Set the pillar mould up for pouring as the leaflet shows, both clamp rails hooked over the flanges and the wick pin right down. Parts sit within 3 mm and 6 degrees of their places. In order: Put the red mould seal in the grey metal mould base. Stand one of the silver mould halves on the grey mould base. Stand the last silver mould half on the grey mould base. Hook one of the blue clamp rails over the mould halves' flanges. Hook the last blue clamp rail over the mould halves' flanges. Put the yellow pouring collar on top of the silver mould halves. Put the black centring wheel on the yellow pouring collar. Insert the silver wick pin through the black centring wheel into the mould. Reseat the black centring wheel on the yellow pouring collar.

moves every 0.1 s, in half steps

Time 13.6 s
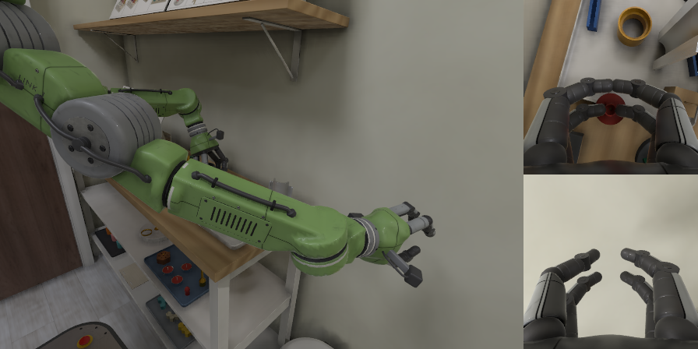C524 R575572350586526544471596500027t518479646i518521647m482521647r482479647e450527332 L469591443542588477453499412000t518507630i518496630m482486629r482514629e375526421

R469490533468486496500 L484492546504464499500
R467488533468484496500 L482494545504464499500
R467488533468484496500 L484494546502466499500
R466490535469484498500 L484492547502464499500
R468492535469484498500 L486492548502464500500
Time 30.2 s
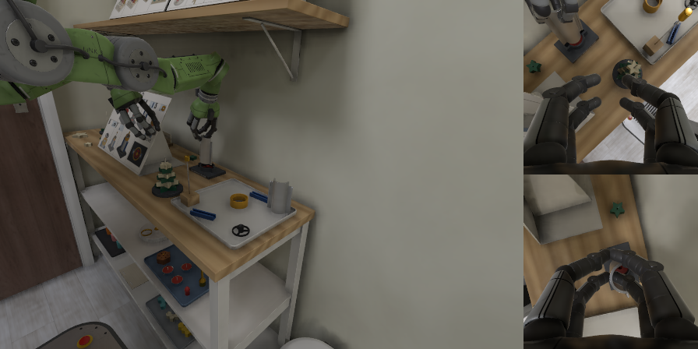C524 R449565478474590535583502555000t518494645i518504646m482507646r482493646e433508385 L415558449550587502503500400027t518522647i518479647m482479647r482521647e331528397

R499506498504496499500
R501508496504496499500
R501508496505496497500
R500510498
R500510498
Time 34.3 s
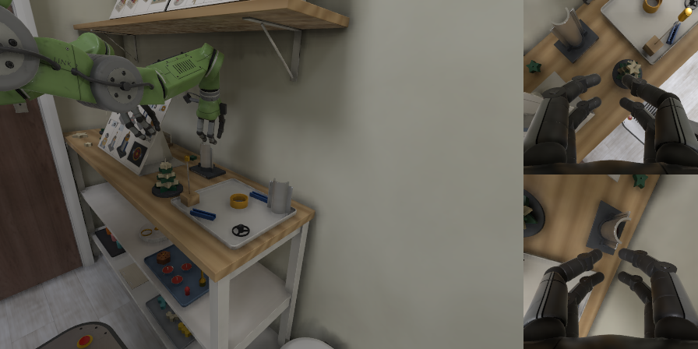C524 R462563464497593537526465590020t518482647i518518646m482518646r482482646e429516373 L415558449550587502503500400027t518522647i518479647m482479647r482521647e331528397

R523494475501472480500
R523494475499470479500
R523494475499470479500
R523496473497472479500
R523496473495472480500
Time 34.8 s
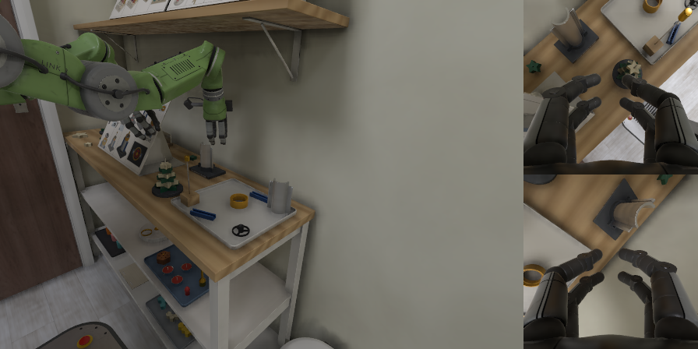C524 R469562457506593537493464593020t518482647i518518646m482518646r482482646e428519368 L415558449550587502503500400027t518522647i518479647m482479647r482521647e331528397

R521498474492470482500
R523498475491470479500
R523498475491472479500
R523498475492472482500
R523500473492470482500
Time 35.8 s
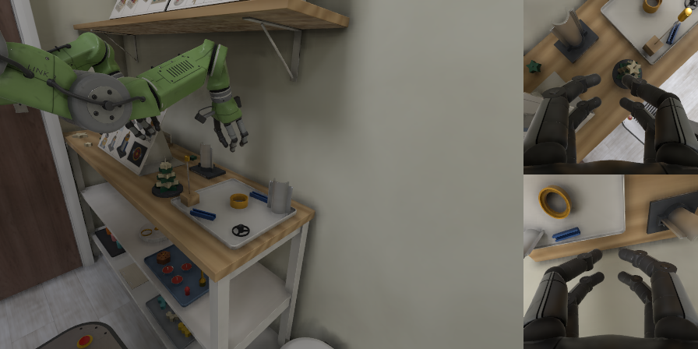C524 R483562443521593530434491575020t518482647i518518646m482518646r482482646e428523363 L415558449550587502503500400027t518522647i518479647m482479647r482521647e331528397

R523498475485472486500
R523498475483472487500
R523498475483472485500
R523498475483472485500
R523498473483472485500
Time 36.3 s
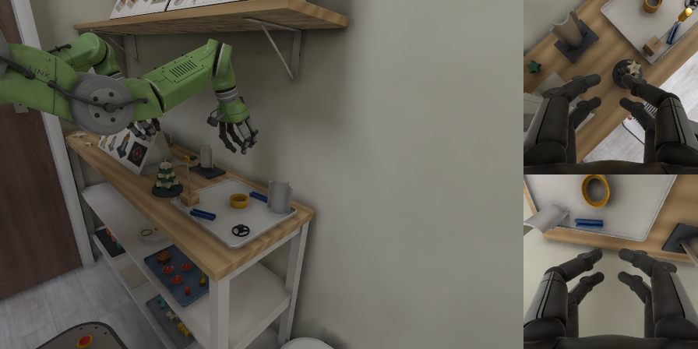C524 R490561436527594522416511554020t518482647i518518646m482518646r482482646e429523362 L415558449550587502503500400027t518522647i518479647m482479647r482521647e331528397

R523498475483472485500
R521498474483472485500
R521500476483472487500
R523502475481472487500
R523500475480472489500
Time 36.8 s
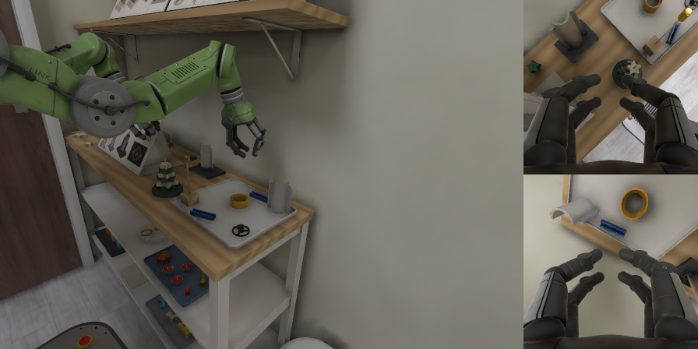C524 R496562429534593514408529526020t518482647i518518646m482518646r482482646e429524362 L415558449550587502503500400027t518522647i518479647m482479647r482521647e331528397

R522500477479472493500
R522504477478472496500
R522504477476472496500
R522502477478472498500
R521504476477474502500
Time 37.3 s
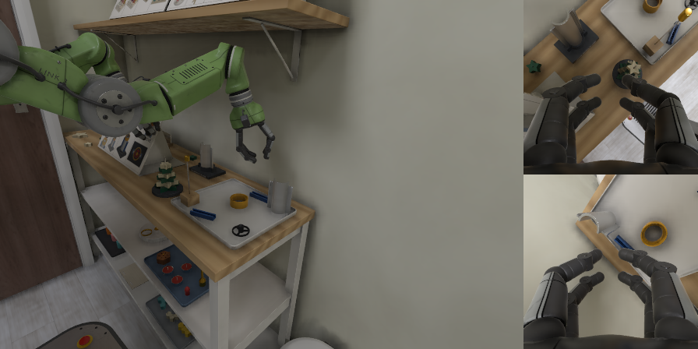C524 R503563423534594504406535494020t518482647i518518646m482518646r482482646e433524364 L415558449550587502503500400027t518522647i518479647m482479647r482521647e331528397

R521504476476474504500
R522504477478472507500
R522502477478472507500
R522502477478474507500
R522504477478474507500
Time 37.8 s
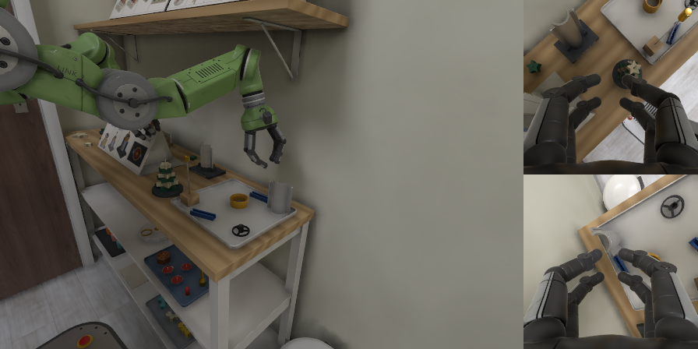C524 R509564416529595492410524463020t518482647i518518646m482518646r482482646e439521367 L415558449550587502503500400027t518522647i518479647m482479647r482521647e331528397

R522504477478472507500
R521504476478472507500
R521504476478474507500
R522502477478474507500
R520504480480474505500
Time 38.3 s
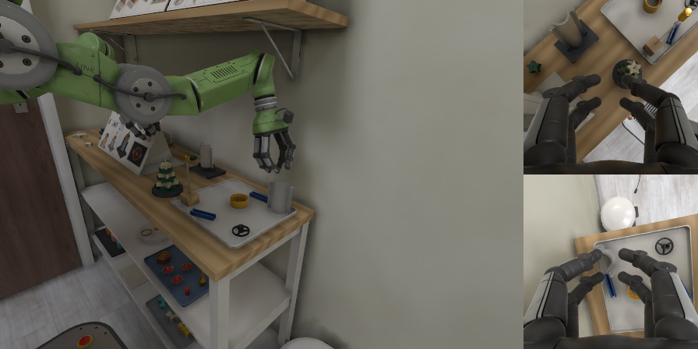C524 R516566410526594478422507438020t518482647i518518646m482518646r482482646e444518370 L415558449550587502503500400027t518522647i518479647m482479647r482521647e331528397

R514514485484480504500
R507520489491488502500
R501514494
hold
Re503510505
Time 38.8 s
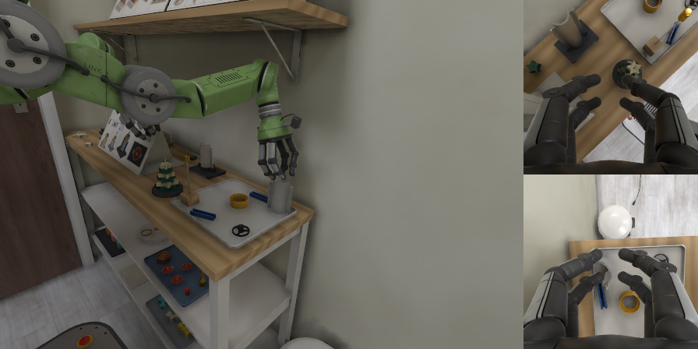C524 R518569407526593474429500430020t518482647i518518646m482518646r482482646e446519371 L415558449550587502503500400027t518522647i518479647m482479647r482521647e331528397

hold
R498498500498500500500
hold
hold
hold
hold
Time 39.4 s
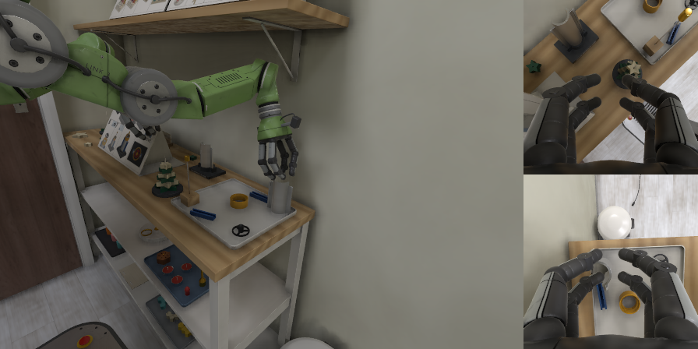C524 R518569407526593473429499430020t518482647i518518646m482518646r482482646e446520371 L415558449550587502503500400027t518522647i518479647m482479647r482521647e331528397

hold
R498498500
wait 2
R498510500502498500500
R498522501502496500500
R498528500500496498500
R500526500500496498500
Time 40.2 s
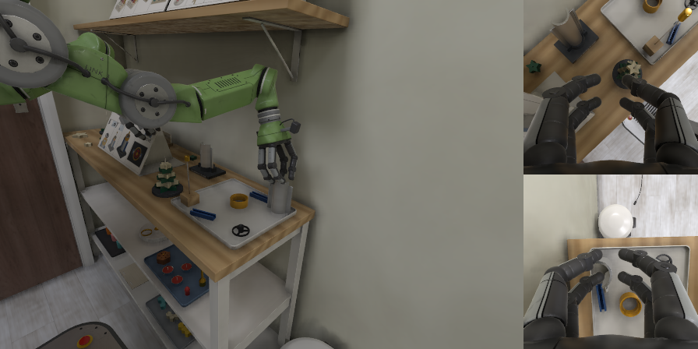C524 R518573408527593474430500428020t518482647i518518646m482518646r482482646e445521371 L415558449550587502503500400027t518522647i518479647m482479647r482521647e331528397

R500518500
R498508500
hold
hold
R498498500
Rt500505500i500495500m500495500r500505500
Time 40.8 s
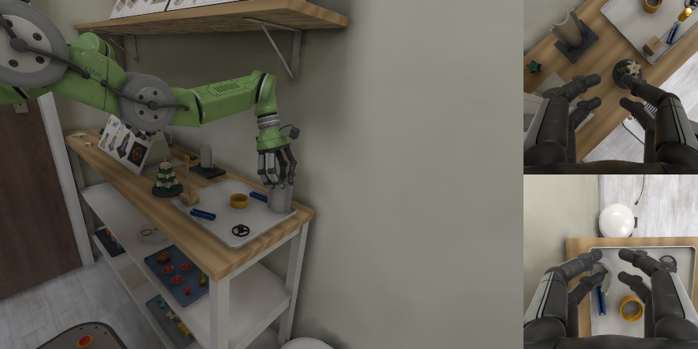C524 R518576408527593474431500427020t518482647i518518646m482518646r482482646e445522371 L415558449550587502503500400027t518522647i518479647m482479647r482521647e331528397

hold
Rt500505500
Rt500505500i500495500m500495500r500505500
Rt500505500i500495500m500495500r500505500
Rt500505500i500495500m500495500r500505500
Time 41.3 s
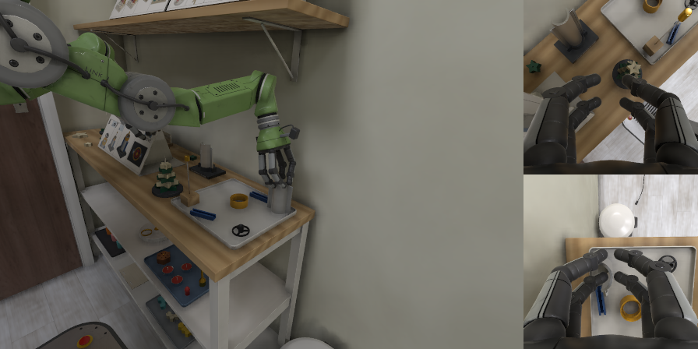C524 R518576408527593474431500427006t518490647i518512647m482511647r482489647e445522371 L415558449550587502503500400027t518522647i518479647m482479647r482521647e331528397

Rt500505500i500495500m500495500r500505500
Rt500505500i500495500m500495500r500505500
Rt500502500i500497500m500499500r500501500
Rt500504497i500493496m500492496r500508496
Rt500510493i500483490m500482490r500518490
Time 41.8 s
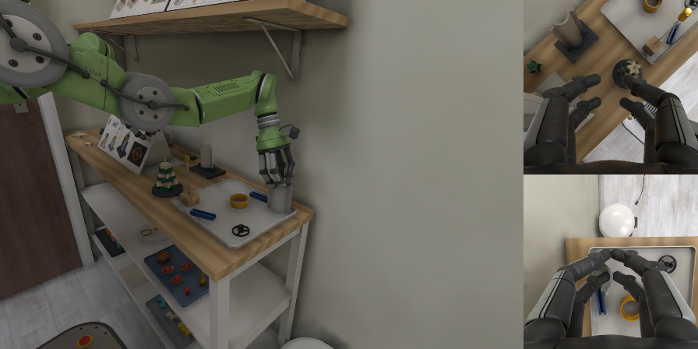C524 R518576408527593474431500427000t518494647i518507647m482509647r482492647e445522371 L415558449550587502503500400027t518522647i518479647m482479647r482521647e331528397

Rt500517490i500474484m500473484r500527484
R498484500t500518490i500474484m500472483r500528483
R498460500i500475485
R493454502504506499500
R486472507513518497500
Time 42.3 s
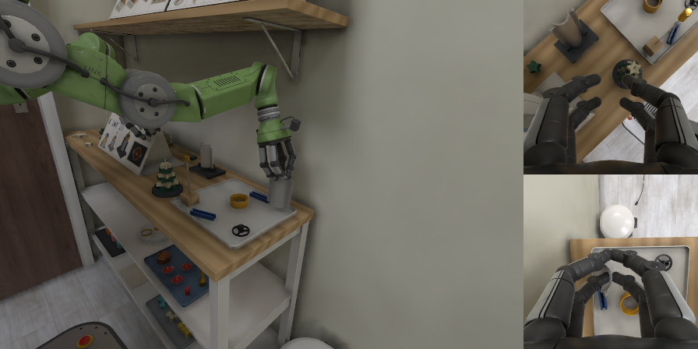C524 R518570408527593475430502429000t518495645i518505645m482507646r482493646e445521371 L415558449550587502503500400027t518522647i518479647m482479647r482521647e331528397

R479490511522526495500
R476496512524528494500
R476498512524528494500
R478498513524528494500
R478496513524528494500
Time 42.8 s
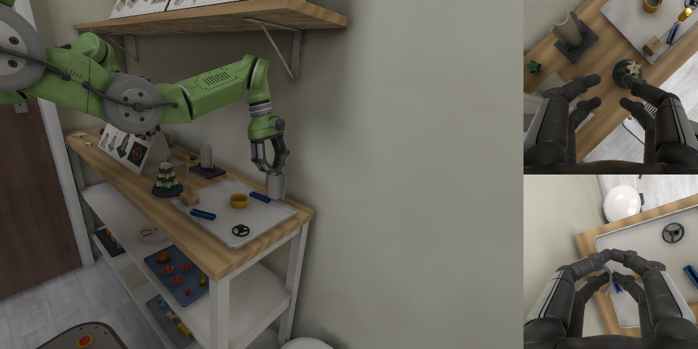C524 R512569412528595489415520451000t518495645i518505645m482507646r482493646e440523366 L415558449550587502503500400027t518522647i518479647m482479647r482521647e331528397

R476496512522528493500
R476498512522528493500
R478498513524528494500
R476496512524528494500
R476496514524528494500
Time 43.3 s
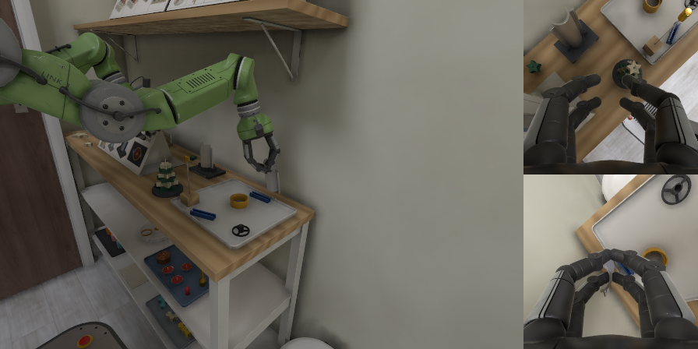C524 R506569417533594502407533481000t518495645i518505645m482507646r482493646e433526361 L415558449550587502503500400027t518522647i518479647m482479647r482521647e331528397

R476496514523528498500
R478498515521530505500
R478496515520530509500
R478496513520530511500
R478498513519530513500
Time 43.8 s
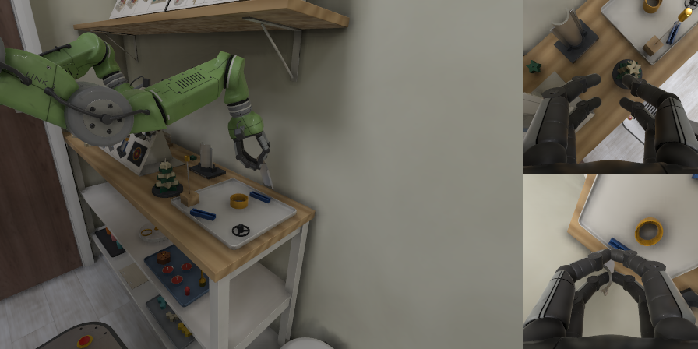C524 R500568421531594511406530515000t518495645i518505645m482507646r482493646e430527359 L415558449550587502503500400027t518522647i518479647m482479647r482521647e332528397

R478496515519530513500
R476496514520528511500
R476496514520528511500
R478496513520530511500
R478498515519530513500
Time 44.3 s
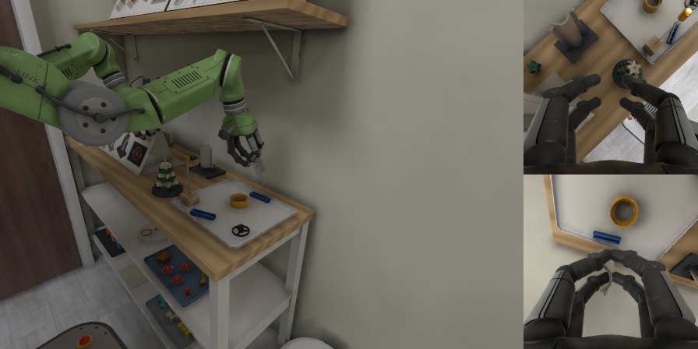C524 R494568426525594521412514545000t518495645i518505645m482507646r482493646e428526357 L415558449550587502503500400027t518522647i518479647m482479647r482521647e331528397

R480496515519530513500
R480496515518530511500
R481496516518530511500
R481496518520528511500
R483498518519528513500
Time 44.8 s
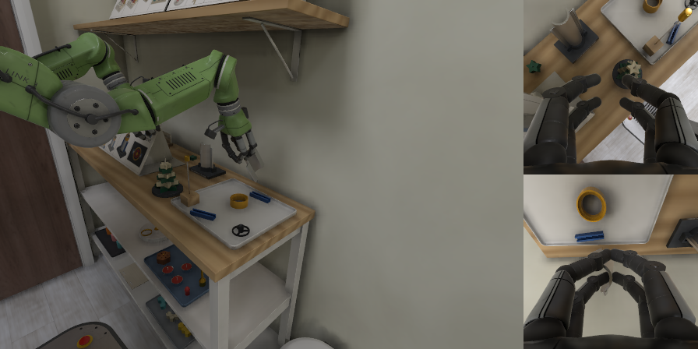C524 R489567431522593531428494569000t518495645i518505645m482507646r482493646e426526355 L415558449550587502503500400027t518522647i518479647m482479647r482521647e332528397

R485496519514530516500
R484496521510530519500
R486496523507530520500
R488496522507530520500
R488496522505528522500
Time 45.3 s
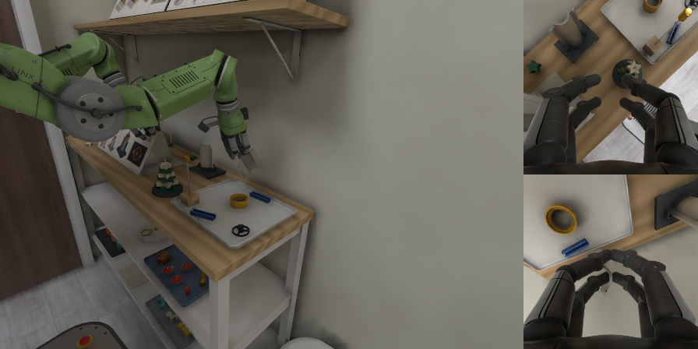C524 R485567438515593534453476585000t518495645i518505645m482507646r482493646e427524358 L415558449550587502503500400027t518522647i518479647m482479647r482521647e332528398

R488496522505528522500
R490496524507530522500
R490496524507530522500
R492496525505530522500
R492496525505530520500
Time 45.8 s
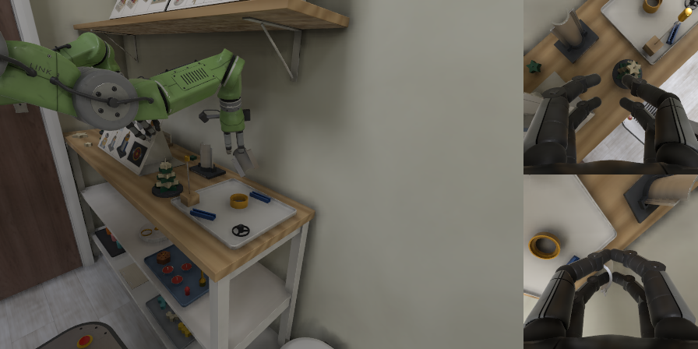C524 R483566445505593536485465593000t518495645i518505645m482507646r482493646e431520363 L415558449550587502503500400027t518522647i518479647m482479647r482521647e331528397

R492496525507528520500
R492496525507528522500
R492494523507530522500
R492496525505530522500
R492496525503530521500
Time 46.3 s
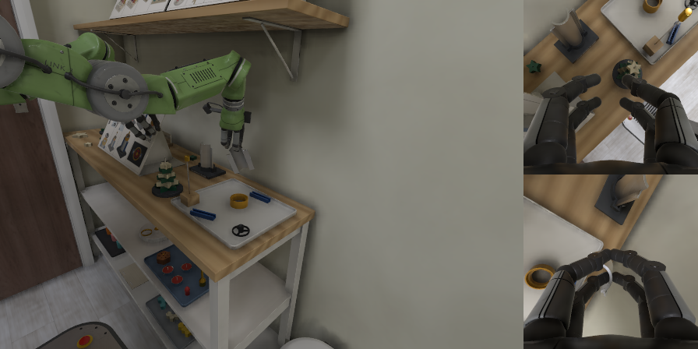C524 R481566452497591541520461590000t518495645i518505645m482507646r482493646e435517367 L415558449550587502503500400027t518522647i518479647m482479647r482521647e331528397

R492496525499528520500
R492496525495528521500
R492496525493530521500
R492496525493530521500
R492494525492528523500
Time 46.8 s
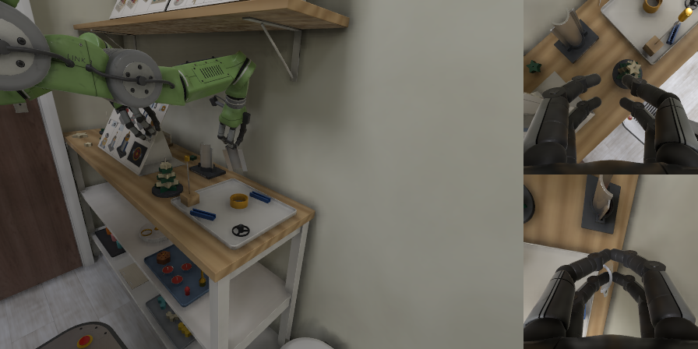C524 R479566460489592538551472581000t518495645i518505645m482507646r482493646e439512374 L415558449550587502503500400027t518522647i518479647m482479647r482521647e331528397

R492494525492528523500
R492496525493528521500
R492496525493528521500
R492496525493528521500
R492494525493530521500
